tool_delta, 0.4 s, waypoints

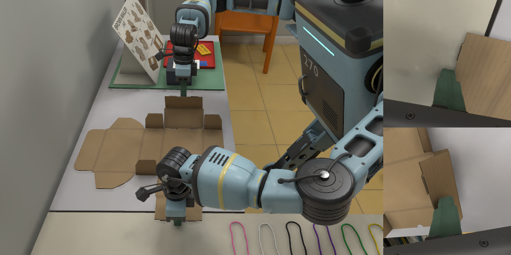R -23 602 832, -1 99 -15, 2 15 99, 0. L -32 720 412, 0 100 -9, 0 9 100, 0. Base. Camera 733, 1 67 74, 100 -1 0

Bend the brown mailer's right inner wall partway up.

R500494500494500500500 L500504504499500500500 B500500500
